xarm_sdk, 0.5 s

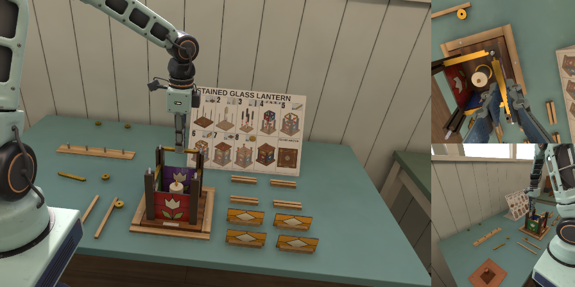R 361 -282 200, 0 -1 -100, 100 0 0, 11. Base. Camera -375 -400 657, 86 2 -51, 7 -99 8
arm.set_servo_cartesian([361.1, -282.2, 199.8, 179.9, 0.3, 89.9])
arm.set_gripper_position(69)
base.move(0.0, 0.0, 0.0)

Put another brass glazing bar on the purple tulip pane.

arm.set_servo_cartesian([361.1, -282.1, 181.0, 179.9, 0.3, 89.9])
arm.set_gripper_position(9)
